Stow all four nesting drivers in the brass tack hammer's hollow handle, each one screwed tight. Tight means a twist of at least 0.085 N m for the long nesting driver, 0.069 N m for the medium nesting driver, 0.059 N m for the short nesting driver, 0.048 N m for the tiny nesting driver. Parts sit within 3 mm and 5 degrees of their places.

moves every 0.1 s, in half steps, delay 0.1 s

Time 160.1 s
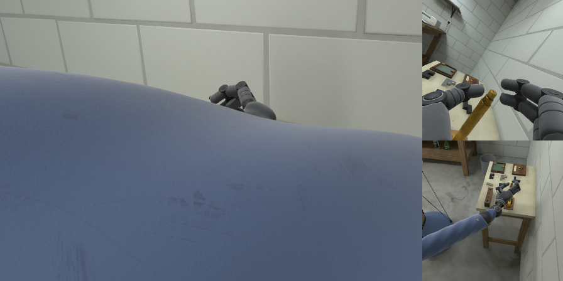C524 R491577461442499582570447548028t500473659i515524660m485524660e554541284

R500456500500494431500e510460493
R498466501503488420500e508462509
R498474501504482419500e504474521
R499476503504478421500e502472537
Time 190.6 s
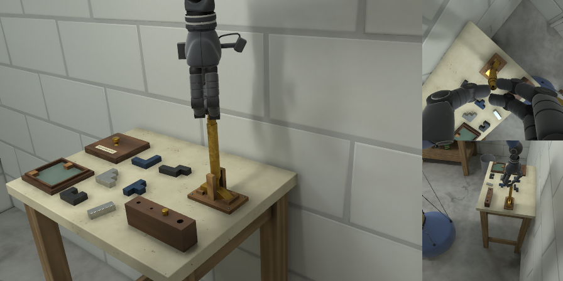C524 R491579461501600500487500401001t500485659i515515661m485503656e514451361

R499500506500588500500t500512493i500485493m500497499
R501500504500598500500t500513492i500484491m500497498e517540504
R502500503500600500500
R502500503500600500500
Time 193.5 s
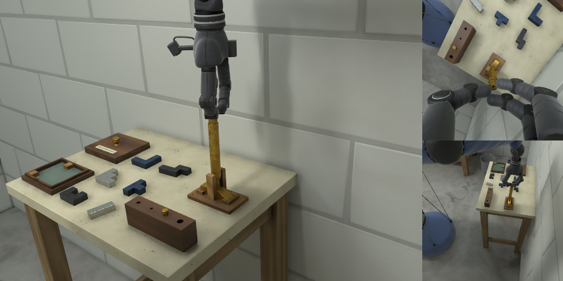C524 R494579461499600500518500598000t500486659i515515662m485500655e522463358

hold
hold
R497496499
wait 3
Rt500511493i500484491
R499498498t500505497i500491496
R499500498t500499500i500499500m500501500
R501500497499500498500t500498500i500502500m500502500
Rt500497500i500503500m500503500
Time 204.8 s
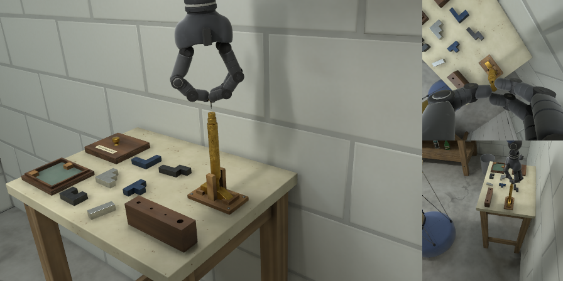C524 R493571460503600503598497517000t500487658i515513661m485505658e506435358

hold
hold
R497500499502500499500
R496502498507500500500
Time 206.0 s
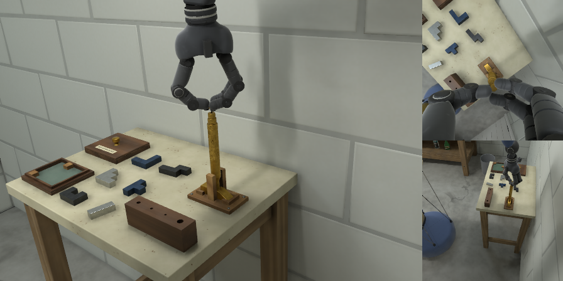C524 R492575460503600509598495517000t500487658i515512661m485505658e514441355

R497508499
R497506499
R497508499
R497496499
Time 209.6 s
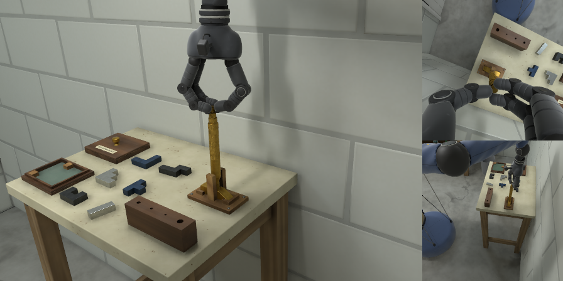C524 R494578462492600495414496551000t500488658i515511660m485505658e526479360

R499498496500586500500
R499498496500582500500e519518481
R498498494500580500500e517510479
R498498494500582500500
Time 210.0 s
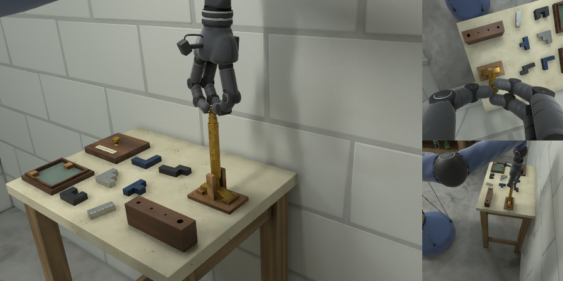C524 R494578461491600501462496593000t500488657i515511660m485505658e530482355

R497498495501586502500
R498498497501584502500e512502482
R498500497500580500500e503484491
R498498497500564500500
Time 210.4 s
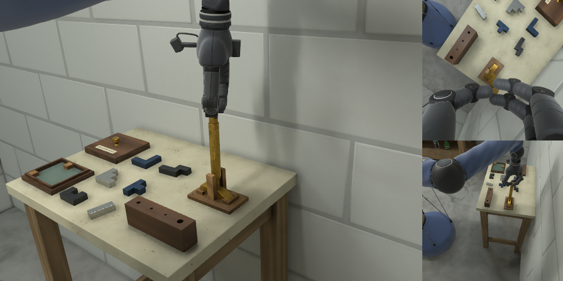C524 R494578460493600506526496597000t500489657i515510660m485505658e533482352

R499498498500532500500
hold
hold
R497496499500500500500
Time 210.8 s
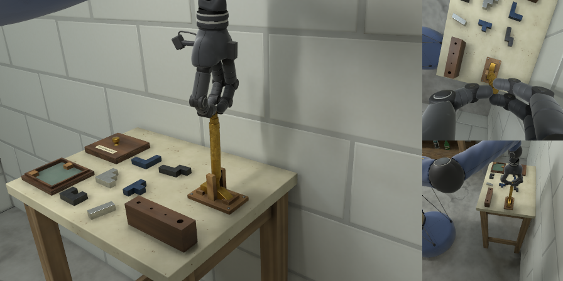C524 R494578460494600508546496589000t500489657i515510660m485505658e533483351

hold
R497498499
hold
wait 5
R497498499500496500500t500503499i500496498e498496501
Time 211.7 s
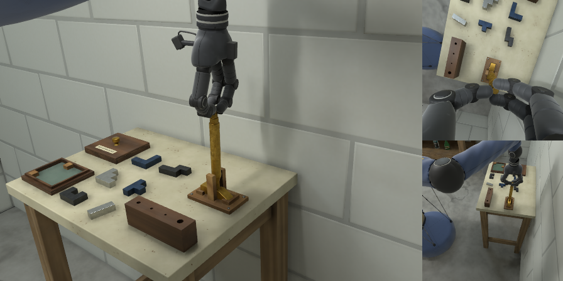C524 R493578460494600508546496589000t500489657i515509660m485505658e533483351

R500498500500484500500t500498500i500501499m500506501e495486503
R501498502500456500500t500492502i500507500m500511502
R501498502499428498500t500491502i500509500m500513502
R502498503499414498500t500492502i500509501e481478519
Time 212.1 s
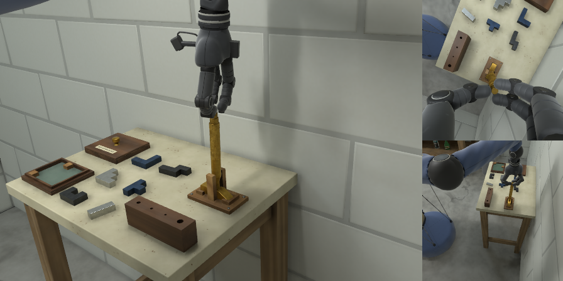C524 R494578460492600505515496599009t500483658i515515659m485514659e532479352

R501496504501410497500t500497500i500507501
R498494504501410497500
R497496502499410498500i500501500e471474529
R496496505499410498500i500498500
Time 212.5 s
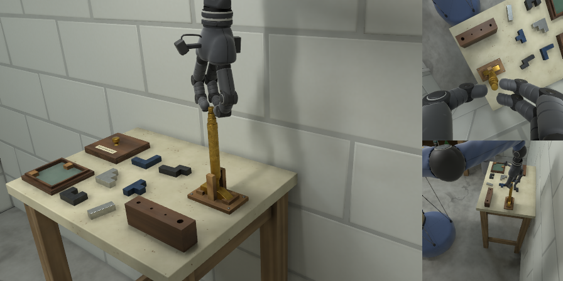C524 R494578461492600499448496585018t500479658i515521660m485519660e527472357

R494496506501410497500
R493496504501408497500e469470525
R493496504501406497500e468466523
R492494503503404498500e469468522
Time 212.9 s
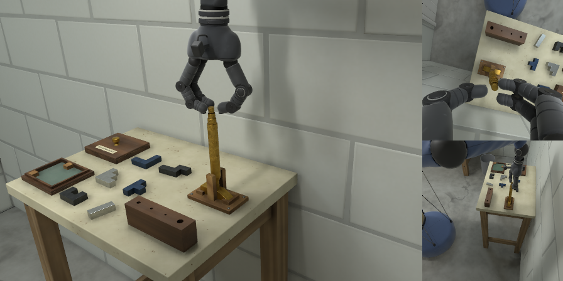C524 R494577462495600495405497530017t500479658i515519660m485519660e520465362

R491496501502402499500e471472519
R493496500502400499500e472468516
R491496501503398498500
R492494498503398498500
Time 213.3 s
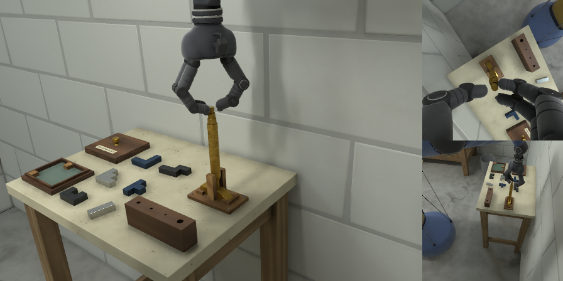C524 R493577463500600495411497454017t500479658i515519660m485519660e514456364

R490496495502398499500
R492496495503396501500e478464500
R492496495503396501500
R493494493503398501500
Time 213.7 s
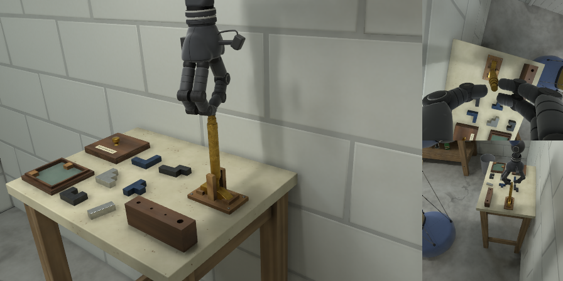C524 R492577462503600497471498404017t500479658i515519660m485519660e510448363

R495494492501398502500
R497496492501398502500e482466498
R498496494501398502500
R498496494501398502500
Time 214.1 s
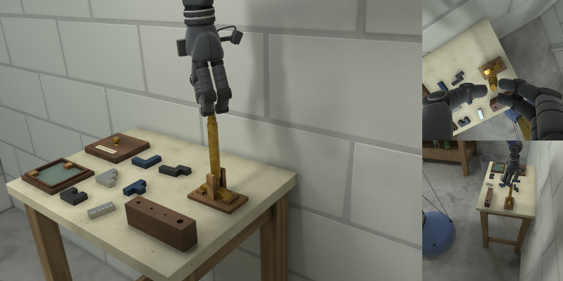C524 R491577460502600500548499413017t500479658i515519660m485519660e506439362

R501496494501398502500
R503496493501396502500
R503496493498396501500e467470507
R503494498498400501500
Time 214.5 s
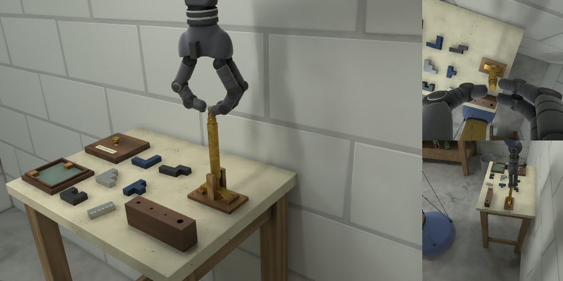C524 R493577459501600501597500474017t500479658i515519660m485519660e500431361

R503494501500408500500
R504496499500420500500e479492509
R502496499500452500500
hold
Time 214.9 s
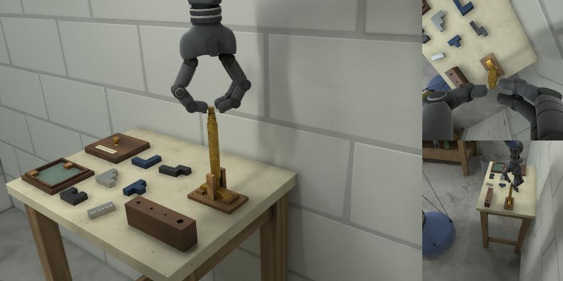C524 R494576459500600500595500531017t500479658i515519660m485519660e494427362

hold
hold
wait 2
R494498499
hold
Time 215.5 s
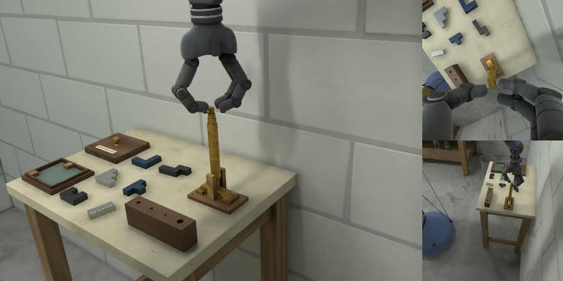C524 R494576459500600500595500531017t500479658i515519660m485519660e494427362

R497496499
hold
hold
Rt500505500i500495500m500495500
R496498501e510514505
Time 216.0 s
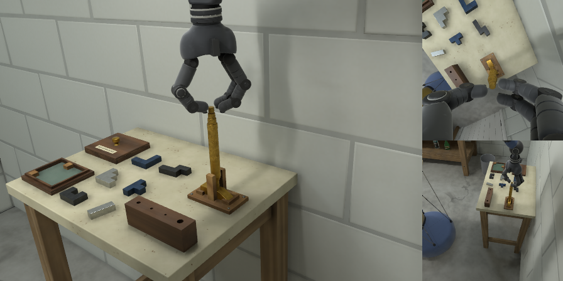C524 R493576459500600500595500531015t500480658i515518660m485518660e494427362

Ri500495500m500495500e517518504
R497498499t500503500i500495500m500495500
Rt500503500i500495500m500495500
Rt500498500i500495500m500495500
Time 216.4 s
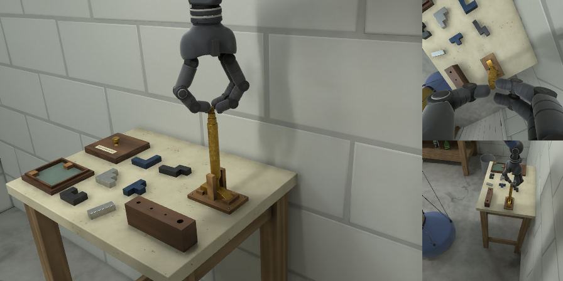C524 R493576459500600500595500531005t500485659i515513661m485511660e496428362

Rt500499500i500499499m500498500
Rt500505497i500495497m500498498
Rt500511494i500492495m500495496
Rt500513493i500489494m500492495
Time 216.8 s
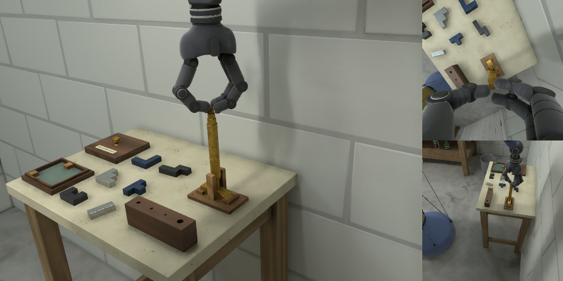C524 R493576460500600500595500531002t500485658i515512661m485507658e496428362

Ri500488493
R496496498500504500500t500511494i500487494m500496499
R497498499500512500500t500507496i500490495m500501502
R497498499500526500500t500505497i500491496m500504503
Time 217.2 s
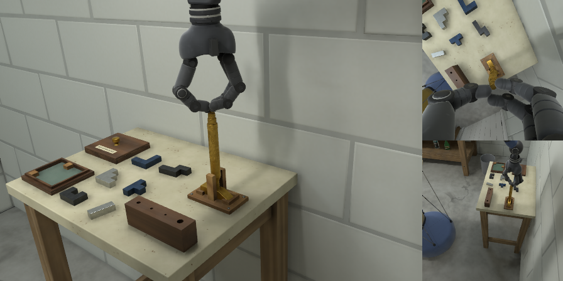C524 R493576460500600500596500527000t500486659i515513661m485502656e497428362

R496498498498542501500t500506496i500490495m500503501
R493498497498570501500t500507496i500489495m500501500
R490498499500594500500t500509495i500488494m500498499
R491498501500602500500t500510494i500487493m500497499
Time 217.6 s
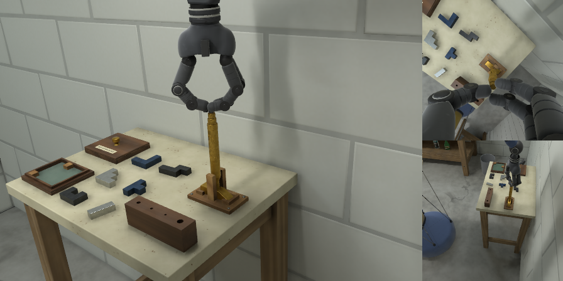C524 R492576460500600500597500476000t500486659i515513661m485504657e503434361

R492500503500602500500t500511493i500486492m500497498
R492500503500602500500t500512492i500485492m500497498e527542504
R492500503500600500500
R493500504498598501500t500513492i500484491m500497499
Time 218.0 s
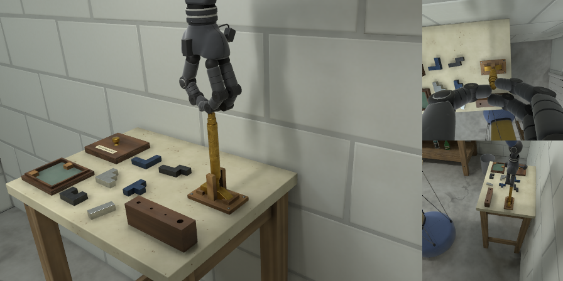C524 R491576460500600501559501419000t500487659i515513662m485501656e508440360

R494500506498598501500
R495500508500600500500
R496500505500598500500e516538506
R497500507500598500500
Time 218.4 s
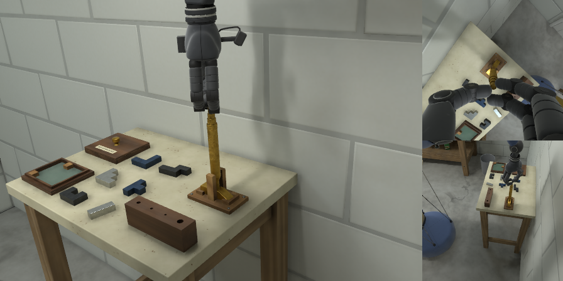C524 R491576462500600500477500403000t500487659i515514662m485501656e515450360

R497500507500598500500
R501500504500598500500
R502500503500598500500e513538506
R501500504500598500500
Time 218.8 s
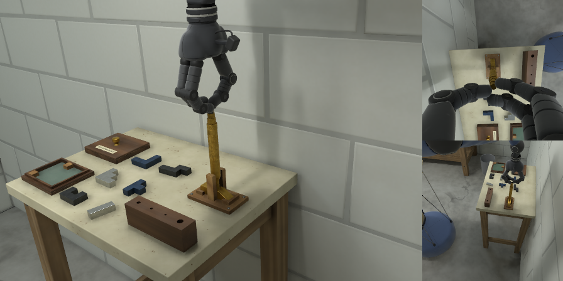C524 R492576463500600500416500446000t500487659i515514662m485501656e518458360

R499500503500600500500
R501500502500600500500e512538504
R504500499500598500500
R503500498500598500500
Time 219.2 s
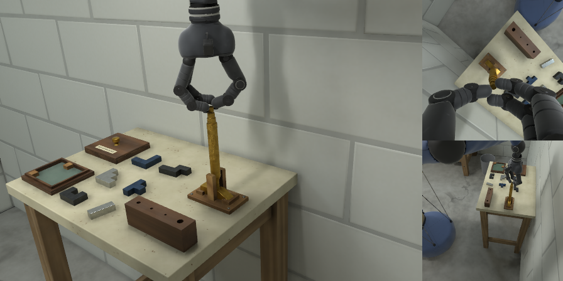C524 R493576463500600500402500520000t500487659i515514662m485501656e521465360

R502500499500596500500e510530501
R499500498500594500500
R499500496500594500500
R501500494500594500500e509526499
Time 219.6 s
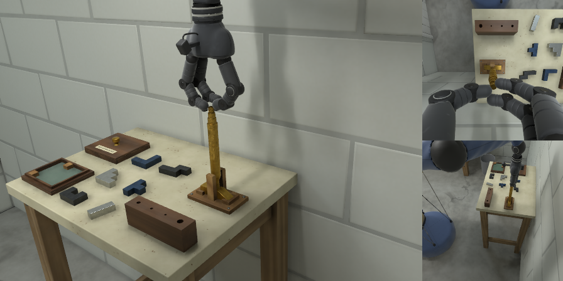C524 R494576462500600500441500581000t500487659i515514662m485501656e524471359

R499500496500594500500
R497500495500594500500
R497500495500588500500e504518502
R497500495499584498500e499506503
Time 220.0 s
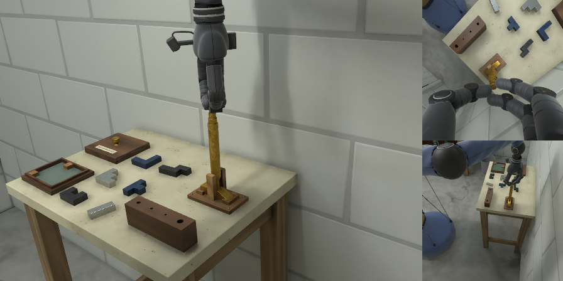C524 R494576461499600500508500600000t500487659i515514662m485501656e526475358

R497500495499570498500
R496500498500538500500
hold
hold
